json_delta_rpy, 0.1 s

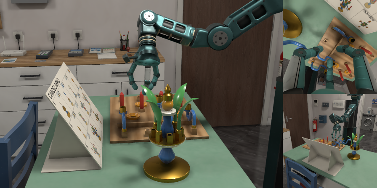R 532 -316 208, 6 -10 -99, -54 -84 5, 43, tips 0 -30 152, 26 15 152, -26 15 152. Base. Camera 1269 541 571, -61 -72 -32, -76 65 -1

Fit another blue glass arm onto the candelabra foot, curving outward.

{"base": {"forward": -2.1, "left": 0.0, "turn_left": -0.1}}
